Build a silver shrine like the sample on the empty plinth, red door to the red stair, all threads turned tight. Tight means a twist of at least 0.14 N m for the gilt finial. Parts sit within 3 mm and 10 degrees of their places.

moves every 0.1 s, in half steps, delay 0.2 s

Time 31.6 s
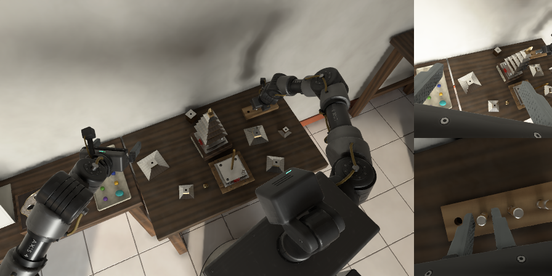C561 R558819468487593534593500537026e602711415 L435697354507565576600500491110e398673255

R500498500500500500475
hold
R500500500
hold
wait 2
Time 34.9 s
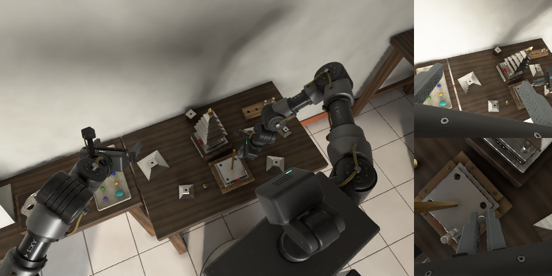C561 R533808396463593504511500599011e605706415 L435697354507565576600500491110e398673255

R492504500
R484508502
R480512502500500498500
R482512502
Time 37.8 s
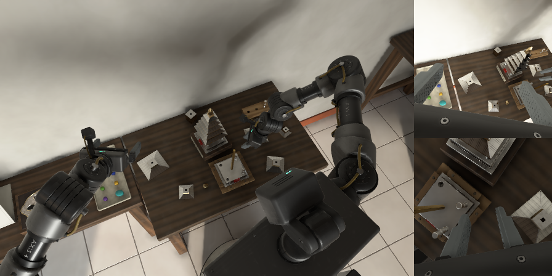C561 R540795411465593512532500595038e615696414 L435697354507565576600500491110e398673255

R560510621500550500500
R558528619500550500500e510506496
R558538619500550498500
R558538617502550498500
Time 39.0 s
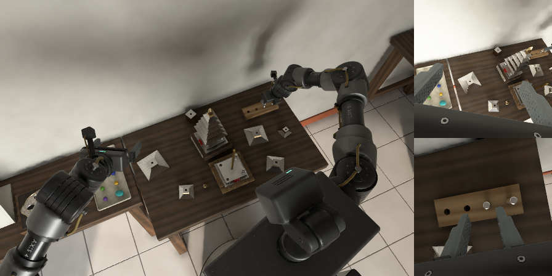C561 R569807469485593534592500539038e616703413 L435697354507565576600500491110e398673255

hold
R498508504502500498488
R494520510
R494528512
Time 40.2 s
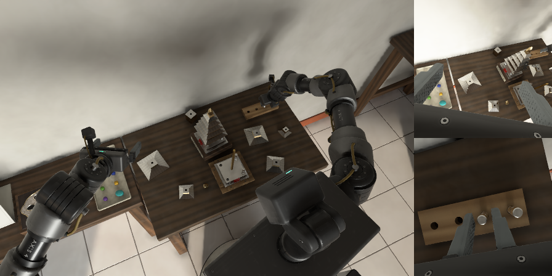C561 R568819472487593534593499537026e609712414 L435697354507565576600500491110e398673255

hold
R500498500500500500475
hold
hold
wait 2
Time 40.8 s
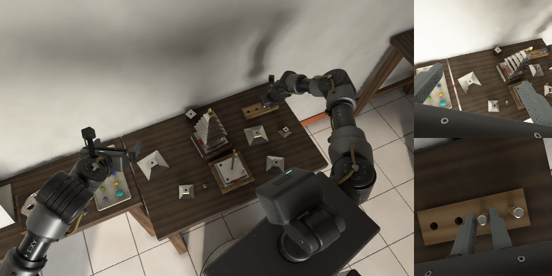C561 R568819472487593534593499537011e609712414 L435697354507565576600500491110e398673255

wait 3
R500488500
R500476498
R500460496500498500500e518466502
R502452488e524460502
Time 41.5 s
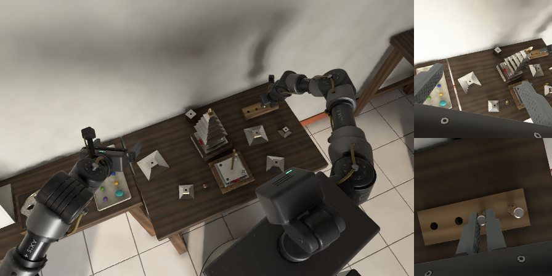C561 R568817472487593535593499537011e610710414 L435697354507565576600500491110e398673255

R499450468500492500500e538460499
R499456442500488500500e550462493
R498456418500482500500
R498454402500478500500
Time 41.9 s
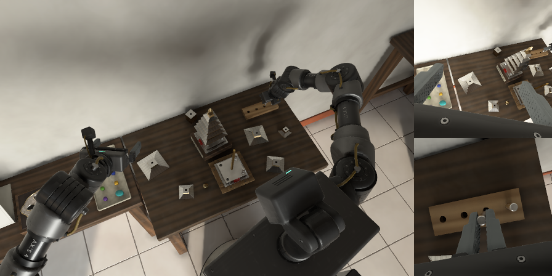C561 R568809469486593534592499539011e614704414 L435697354507565576600500491110e398673255

R496450390498476500500
R494448386498474500500
R492448384498474500500
R490450382500474500500
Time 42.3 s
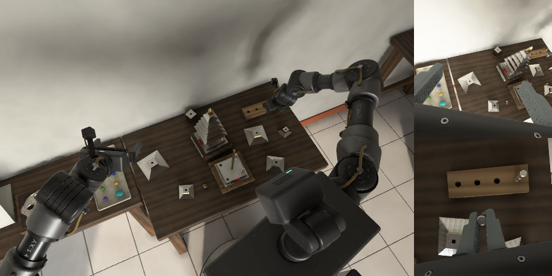C561 R568799448481593532585499553011e630696409 L435697354507565576600500491110e398673255

R478458382500476500500
R464468381498478500500e492488506
R446480385498480500500e453488525
R432492393498484500500
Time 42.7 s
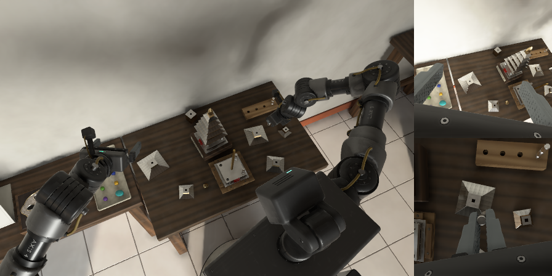C561 R566790427476593529575499566011e636694407 L435697354507565576600500491110e398673255

R422502396498486500500
R416508402498488500500
R416510402500488500500e331506535
R416512404500490500500e310504520
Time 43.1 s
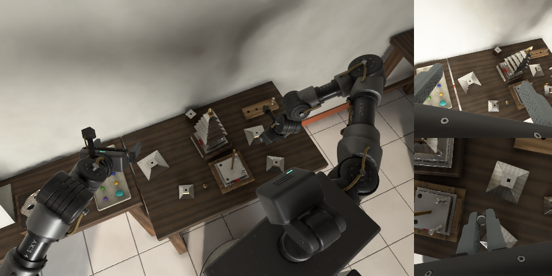C561 R551788403472593525566500575011e615694415 L435697354507565576600500491110e398673255

R416514404500490500500e300506502
R418522408500490498500e306520480
R428540417e333542467
R443558433500496500500e377556462
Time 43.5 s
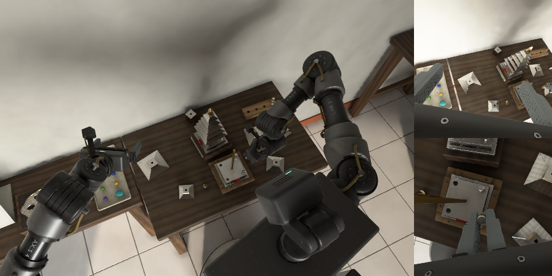C561 R534791384471593523561500579011e576696416 L435697354507565576600500491110e399673255

R463566453
R479560472
R488546484
R494532492
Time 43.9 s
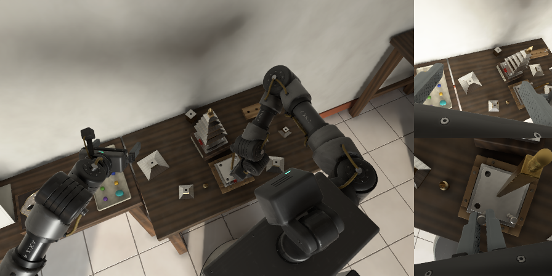C561 R524800373471593523559499581011e560705410 L435697354507565576600500491110e398673255

R498516496
hold
R500500498500502500500
hold
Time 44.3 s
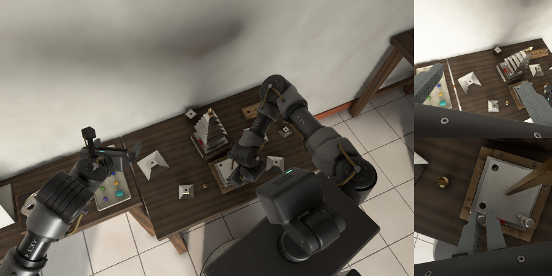C561 R522808370470593522559499581011e559712409 L435697354507565576600500491110e398673255

hold
hold
R494504506
R488508510
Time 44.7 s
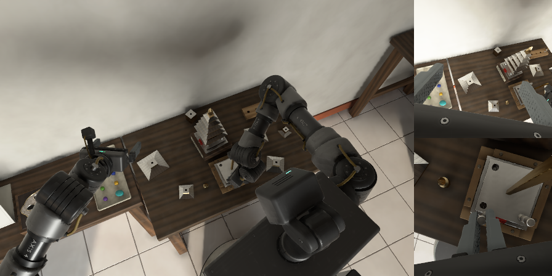C561 R522808370471593523559499581011e558712408 L435697354507565576600500491110e398673255

R484512512498500502500
R486512510
R492514508
R496512502
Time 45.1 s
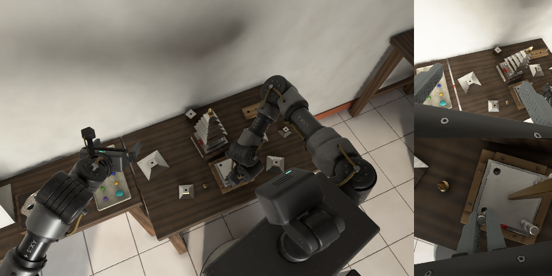C561 R520810372470593522559500581011e560713409 L435697354507565576600500491110e398673255

R500514500
R500514500
R500514500
R500510500
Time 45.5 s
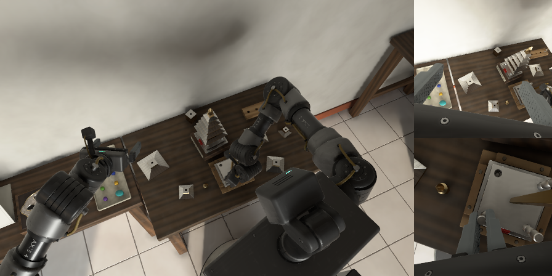C561 R519813373470593522559500581011e563716409 L435697354507565576600500491110e398673255

R500506500
hold
R500502500
hold
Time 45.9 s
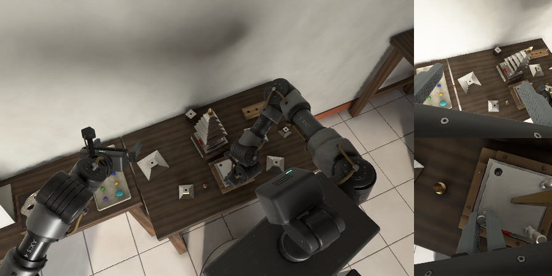C561 R519814373470593522559500581011e563717409 L435697354507565576600500491110e398673255

hold
R500502500500500500515
hold
hold
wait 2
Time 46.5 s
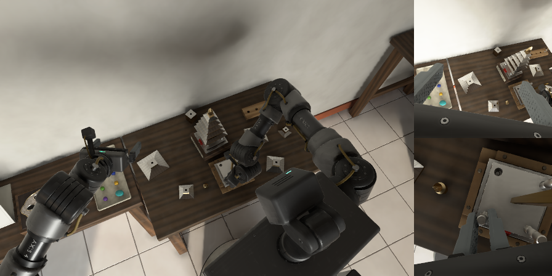C561 R519814373470593522559500581026e563717409 L435697354507565576600500491110e398673255

hold
R504488498500500500512
R508476494
R512458488
R516448478e456456495
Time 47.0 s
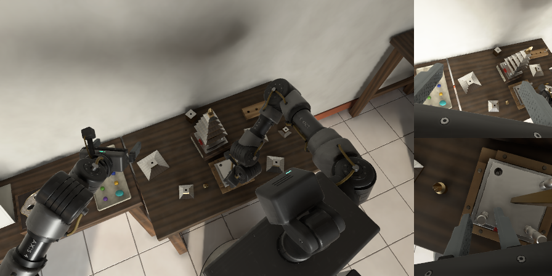C561 R520814372470593522559500581038e563717409 L435697354507565576600500491110e398673255

R509456454500508498500
R499472430500516498500
R500486420500524498500e314476384
R508490422500532498500e317476356
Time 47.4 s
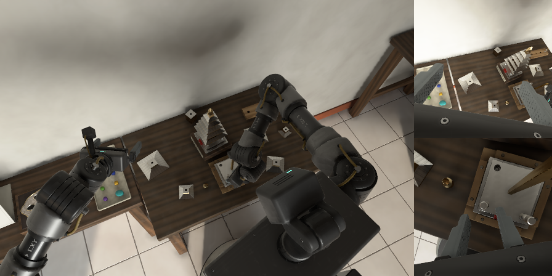C561 R522805366470593522562501579038e546709403 L435697354507565576600500491110e398673255

R531490455502540498500e353472363
R566490511502546500500e422474422
R595486562502548500500e490480496
R606488584500548500500e545496557
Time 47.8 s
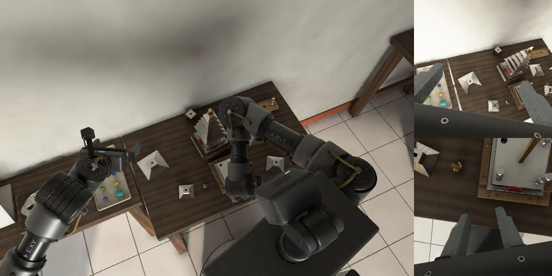C561 R525802354477593528578500563038e519704380 L434697353507565576600500491110e398673255

R606488588498546498500e590502592
R604490588500546498500e618500610
R602488586500546498500e646486613
R602486584500546500500
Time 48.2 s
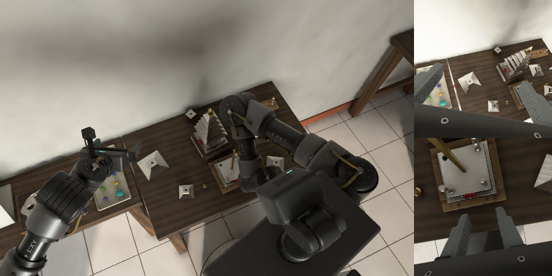C561 R546800370487593534594501534038e534704396 L435697354507565576600500491110e398673255

R604486584500546500500
R604486584500544500500
R604488580500544500500
R607490572500542500500e740476513
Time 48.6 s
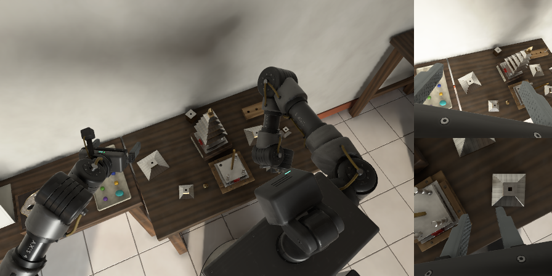C561 R564797385497593536600500507038e561699412 L435697354507565576600500491110e398673255

R611494556500538500500e738498485
R621502536500536500500e737524453
R630510519500530500500e718526426
R632516499500524500500e694522406
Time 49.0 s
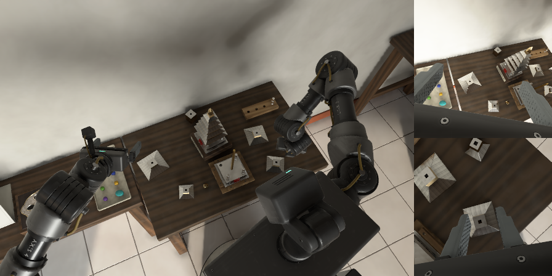C561 R588796400509593535597500475038e621696413 L435697354507565576600500491110e398673255

R630520485500520500500e680516388
R628518477500518500500
R630520477502518500500
R627520474502516500500
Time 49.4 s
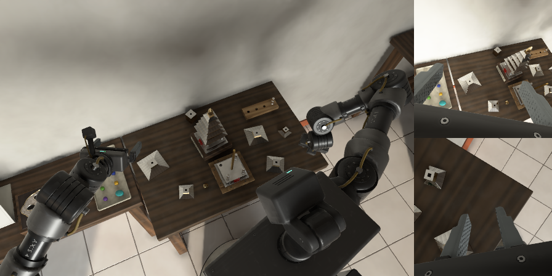C561 R614799400514594532591500460038e657699392 L435697354507565576600500491110e398673255

R623520474500516500500
R618520476500514502500e562454409
R604518480500512502500
R588514484500510500500
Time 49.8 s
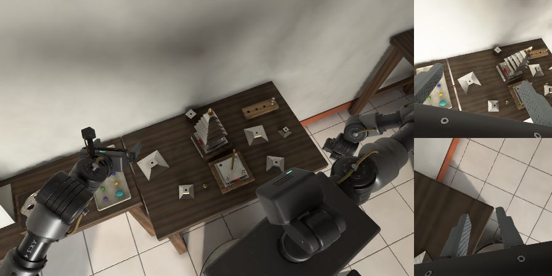C561 R636803395518593531587499450038e672693375 L435697354507565576600500491110e398673255

R566510487500510500500
R546508489
R530504495500504500500
R514502496
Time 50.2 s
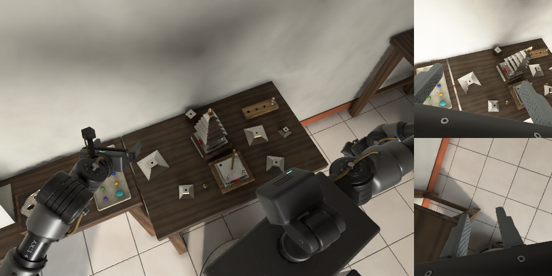C561 R655806392520593529582500443038e678687364 L435697354507565576600500491110e398673255

hold
hold
R498500500
hold
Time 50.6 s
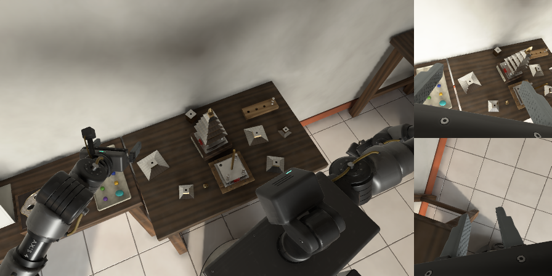C561 R659806391521593529581500442038e679686362 L435697354507565576600500491110e398673255

hold
B500500502
B500500512
B500500527
L496500498 B500500543
R496498500 L494500496500498500500 B500500555
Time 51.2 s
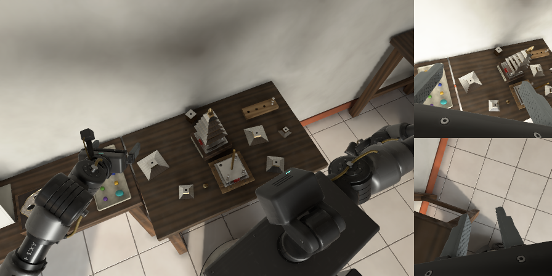C561 R654807395520593530583500445038e675686367 L433697350504565576600500494110e399673250

R496498502 B500500566
L498500496 B500500572
R498500500 B500500575
B500500574
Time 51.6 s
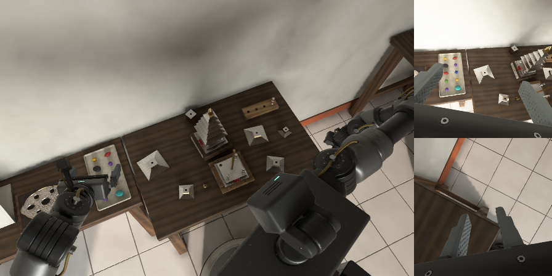C561 R633806409515593532591500458038e662686382 L421697330492565575599500511110e403673230

B499500569
B499500561
R502500500 B499500549
B500500534
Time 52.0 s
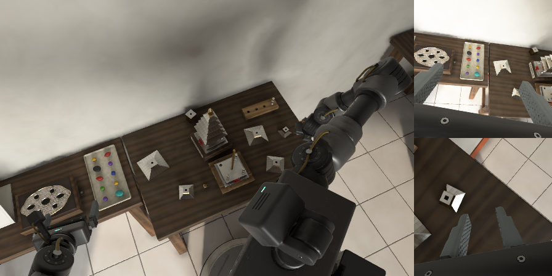C561 R599806424508593535598500480038e629686406 L410697299475565572594500533110e417673194

R504500500 L502500504 B500500517
L502500506 B505500505
R504502500 L502500506 B518500499
R500502502 B534500498
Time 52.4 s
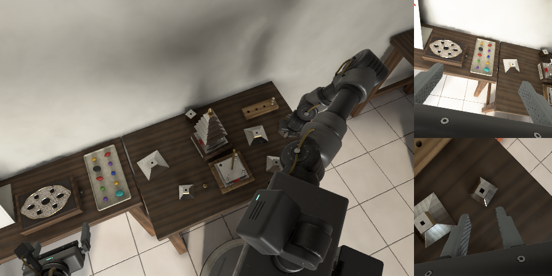C561 R589806426505593535599500486038e620686411 L408697289470565570592500539110e422673185

B546500496
B549500496
B543500496
L506496498500502500500 B530500497
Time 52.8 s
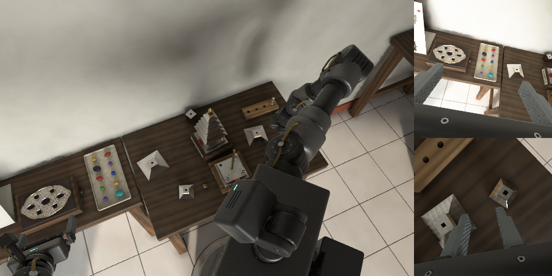C561 R576806432505593535599500486038e609686415 L396697295470565570592501539110e411672190

hold
hold
hold
hold
